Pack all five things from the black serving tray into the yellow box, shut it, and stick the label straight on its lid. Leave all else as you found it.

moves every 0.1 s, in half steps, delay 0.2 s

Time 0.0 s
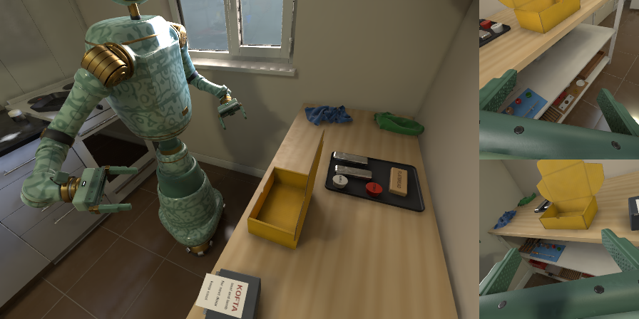C539 R418608358596522518514518403110e332597413 L484643497528538412408536486110e418612596

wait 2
L501496498502502494500
L504492493503508488500
L509488490506512481500
L514484488509516471500
L515480484511520464500
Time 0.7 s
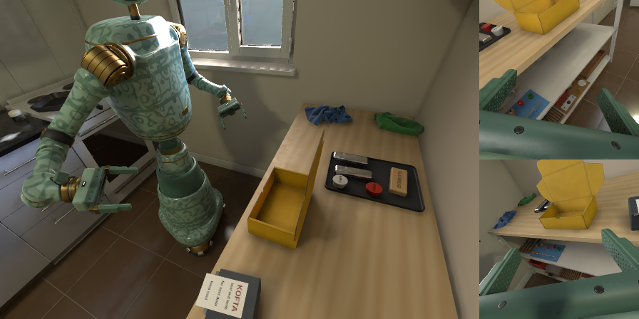C539 R418608358596522518514518403110e332597413 L484642496528538412409540489110e419612596

L516476482513524456500e542494500
L518472480514528448500e549490502
L523468480516532440500e556490502
L525466478520536433500e559488499
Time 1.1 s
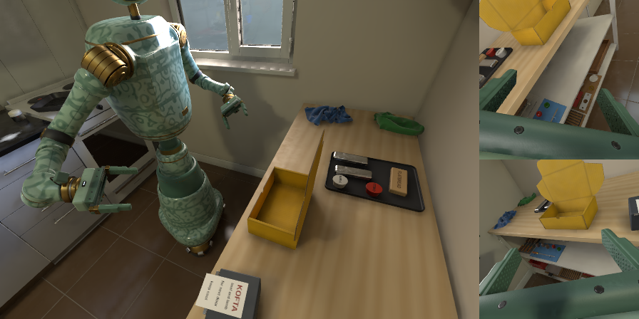C539 R418608358596522518514518403110e332597413 L487638493525538411423563505110e425612596

L527464479522540425500e563482500
L529462481524542419500e566474501
L530460484525544416500e566470501
L533458489527546410500e568464502
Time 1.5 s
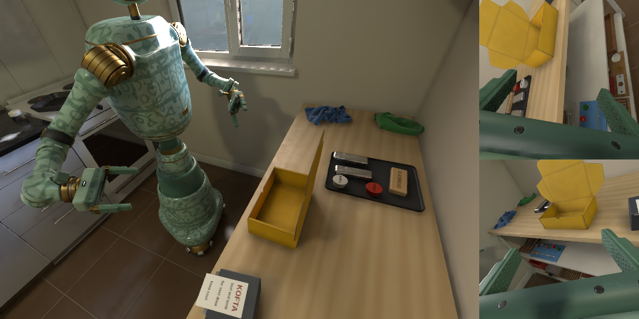C539 R418608358596522518514518403110e332597413 L493631488520539410468589531110e438609596

L536458492528548406500e568460504
L538458497531548403500e566454503
L541454502534550400500e563446504
L542452506534552400500e561440506
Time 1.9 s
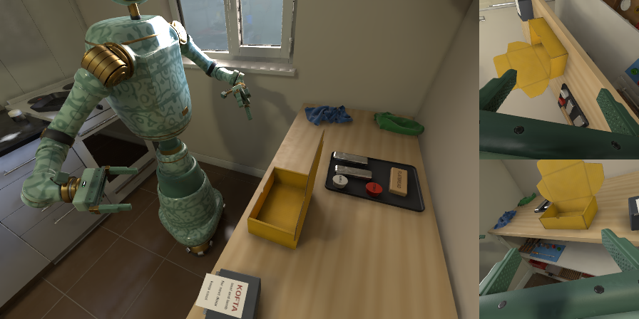C539 R418608358596522518514519403110e332597413 L500622485518544412541578547110e453602596

L545452511536552400500e555436506
L549450517540552399500e550434507
L552448522542552400500e543432509
L553446526544552402500e536430511
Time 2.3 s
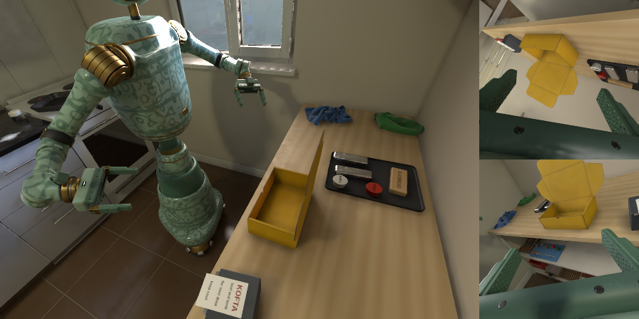C539 R418608358596522518514519403110e332597413 L509613486521551417594512531110e465589597

L552442530547550405500e528428510
L552440536548548408500e521428513
L551440538549546412500e514432517
L550440542549544419500e511434514
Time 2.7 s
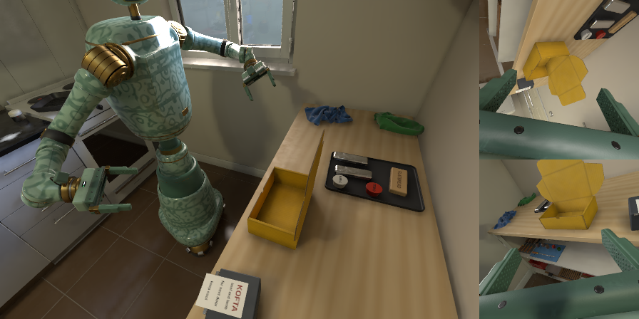C539 R418608358596522518514519403110e332597413 L521601492531558425579440487110e474574599

L548436543550540423500e504436514
L543436544550536429500e500442515
L539438545550534436500e495448515
L535440544549530441500e494452513
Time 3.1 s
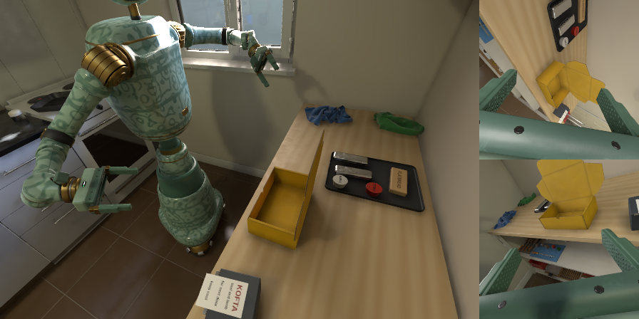C539 R418608358596522518514519403110e332597413 L532588501546560434520421442110e476560602

L532442541546528445500e489456516
L526446539541524452500e487460515
L522450538539520460500e488466513
L519456535536518465500e488472511
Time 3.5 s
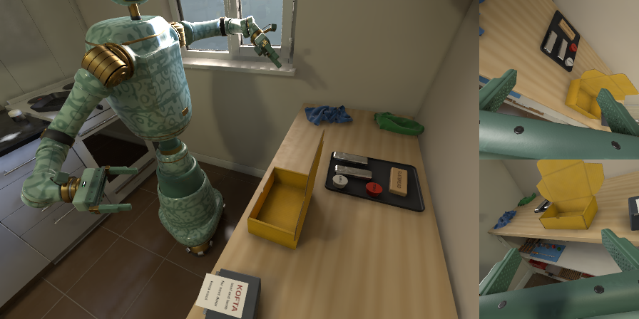C539 R418608358596522518514519403110e332597413 L540575510558558443472449419110e474549605

L516462530530514469500e488480511
L513466525526512474500e491484508
L508472521520508481500e491484508
L506480516515506486500
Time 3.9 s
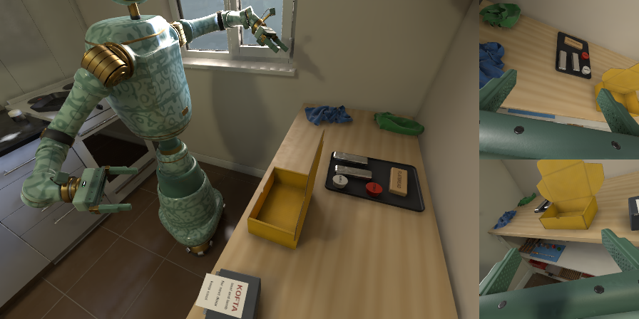C539 R418608358596522518514519403110e332597413 L544565518567555450450483415110e472543608

L503488509509504490500
L503494505506502495500
hold
hold
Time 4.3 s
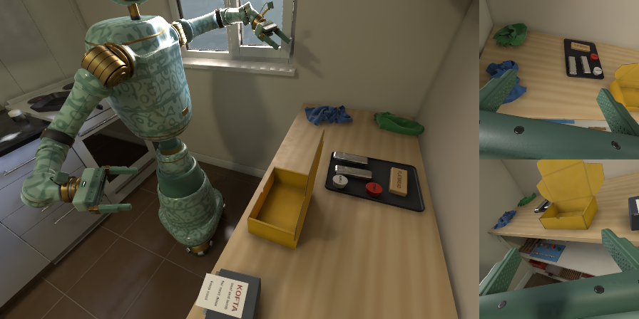C539 R418608358596522518514519403110e332598413 L545561521571553453445499417110e470541609

hold
hold
L502494499496498499500
L509488497493498496500
L516480496490496491500
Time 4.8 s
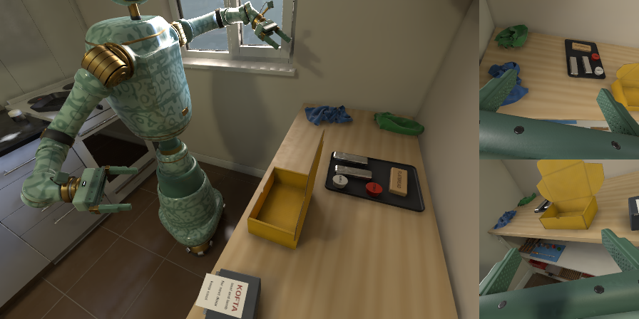C539 R418608358596522518514518403110e332598413 L546561521571553453445500417110e470541609

L520470496487496488500e502494499
L523460492483496487500e502492499
L526450491478498483500e502496501
L524446488475498478500e504500499
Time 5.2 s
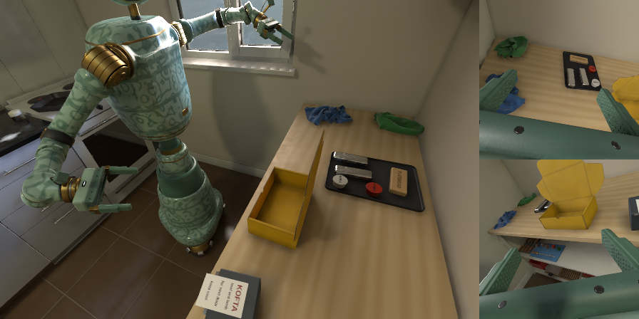C539 R418608358596522518514518403110e332597413 L550555520575544451447497415110e471540609

L522438488474502476500e504500499
L518432482472506475500e505500497
L512430481472510475500e505500497
L503432476474516476500e505502497
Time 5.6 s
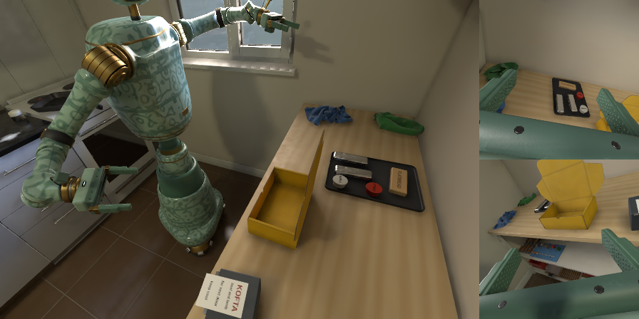C539 R418608358596522518514518403110e332598413 L555543517580522445445489417110e471540608

L493436473476522476500e505502497
L483444468480528477500e505500497
L475456465487532481500e507500496
L467472463494534486500e506504495
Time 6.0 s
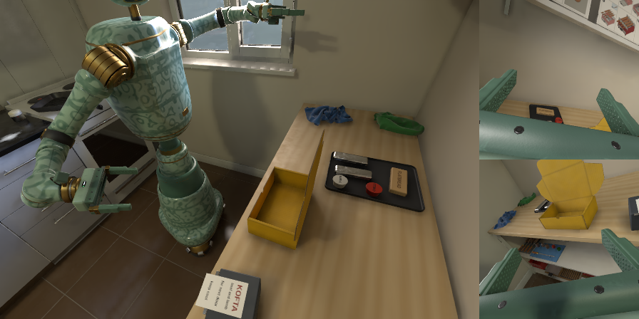C539 R418608358596522518514519403110e332598413 L555529512574497433433485427110e472540607

L463490464501536490500
Re500498500 L462512468510536495500e506502495
Re500500500 L466532473518534501500e506500495
Re500500500 L470552481527530508500e506500493
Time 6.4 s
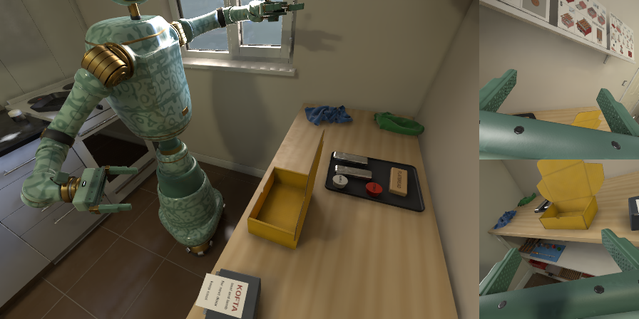C539 R418608358596522518514518403110e332597413 L548525504553489416415490448110e473539606

Re501500498 L478566491533524514500e506498493
L487578502539518518500e506496495
Re500500500 L497586516544510521500e506498493
L507590531545500524500e506498495
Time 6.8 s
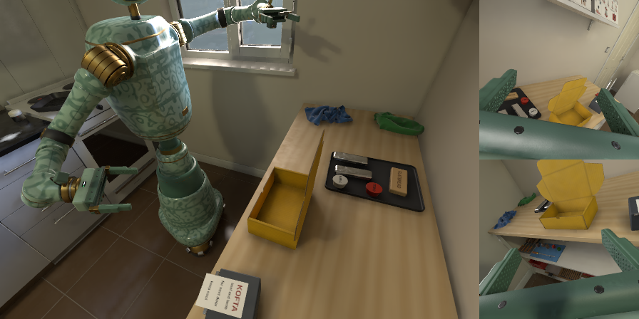C539 R418608358596522518514519403110e332597413 L542537501535511407407492464110e474540605

L516588544547492524500e506494495
L521584554547484524500e506496495
L525574562544478521500e506496495
L528566567540474520500e506496495
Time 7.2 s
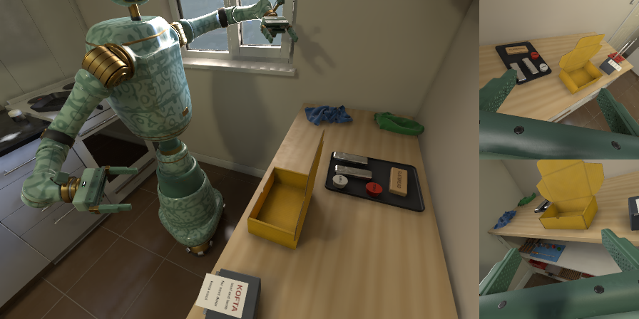C539 R418608358596522518514518403110e332598413 L544556508531546417409488460110e475539604

L528554569537470517500e506496495
L528546569533468514500e506496495
L526536566530468513500e505498497
L522526561524470509500e505498497
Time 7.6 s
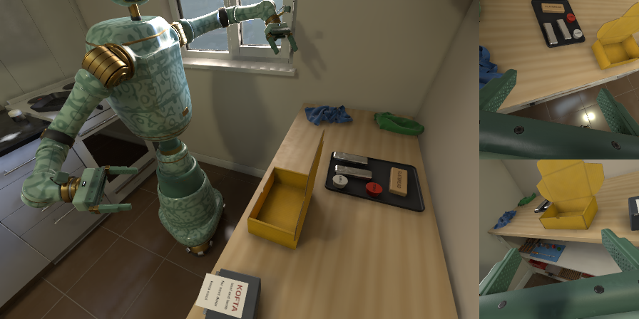C539 R418608358596522518514518403110e332598413 L550570523537572441421490439110e476539603

L518520553521474506500e502496499
L514514544515478505500e502496499
L511508533512484503500e502498499
L506506521508490502500e502500499
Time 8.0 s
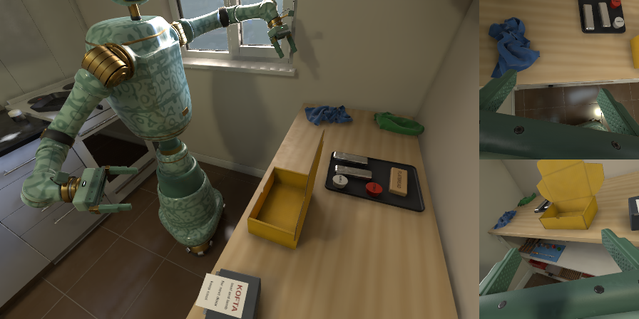C539 R418608358596522518514518403110e332598413 L555576535542583462437497423110e476539602

L503502511504494499500e502498499
hold
hold
hold
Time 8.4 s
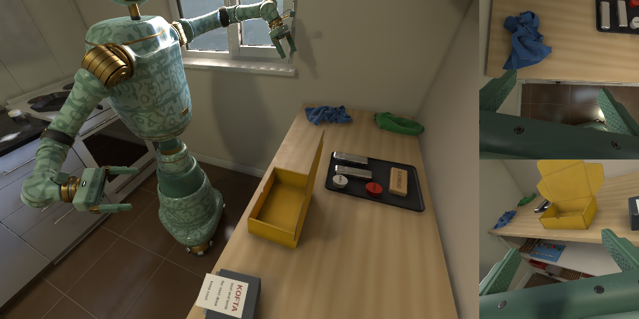C539 R418608358596522518514518403110e332598413 L556577539544585469443500418110e476539602

hold
B501500499
B504498494
B509495485
B515493477
